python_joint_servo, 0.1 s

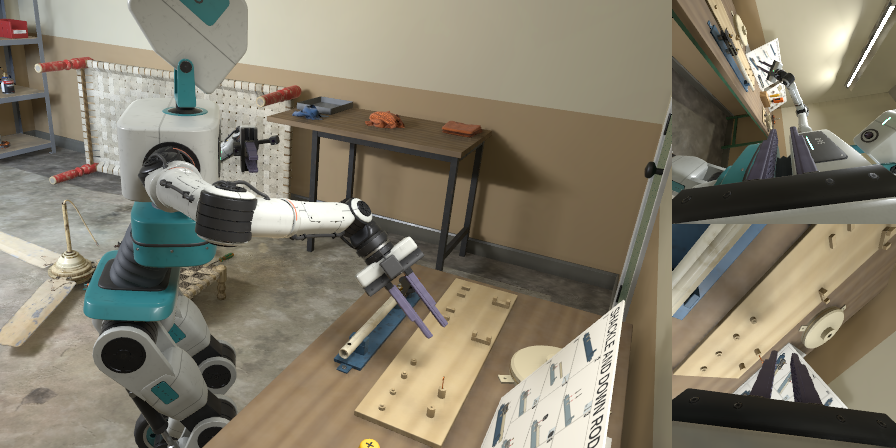R joints 116 70 -127 113 -136 71 -36, 549 -475 112, 58 -45 -68, 80 16 57, 24. L joints -24 33 36 139 -45 82 -146, 232 149 239, 5 -100 0, -1 0 100, 24. Torso joints 297. Base. Camera 168 -1369 701, 18 91 -38, 98 -17 6
right.servo_j([2.020, 1.225, -2.212, 1.970, -2.374, 1.243, -0.627])
right.gripper.move(0.024)
left.servo_j([-0.413, 0.576, 0.628, 2.433, -0.783, 1.435, -2.545])
left.gripper.move(0.024)
torso.move(0.297)
base.move(0.000, 0.000, 0.000)

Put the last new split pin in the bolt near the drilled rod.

right.servo_j([1.986, 1.345, -2.197, 1.923, -2.443, 1.152, -1.171])
left.servo_j([-0.413, 0.576, 0.627, 2.432, -0.784, 1.435, -2.545])
